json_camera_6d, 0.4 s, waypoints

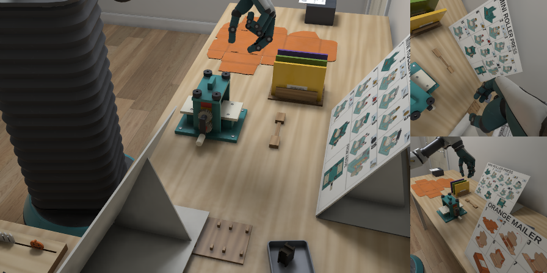R 82 -208 975, -42 87 24, 90 44 0, 31, tips 15 24 124, 23 69 125, 6 70 125, -10 41 66, -21 39 59. Base. Camera 720, -1 -79 -61
{"arm": {"position": [0.082, -0.208, 0.975], "rotation": [0.109, -0.217, 0.970, 0.899, 0.437, -0.003], "gripper": 0.031, "thumb": [0.015, 0.024, 0.124], "index": [0.023, 0.069, 0.125], "middle": [0.006, 0.070, 0.125], "ring": [-0.010, 0.041, 0.066], "little": [-0.021, 0.039, 0.059]}, "base": [0.000, 0.000, 0.000]}

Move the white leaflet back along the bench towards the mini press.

{"arm": {"position": [0.114, -0.227, 0.938], "rotation": [-0.313, -0.032, 0.949, 0.908, 0.282, 0.309], "gripper": 0.031, "thumb": [0.015, 0.024, 0.124], "index": [0.023, 0.069, 0.125], "middle": [0.006, 0.070, 0.125], "ring": [-0.010, 0.041, 0.066], "little": [-0.021, 0.039, 0.060]}, "base": [0.000, 0.000, 0.000]}
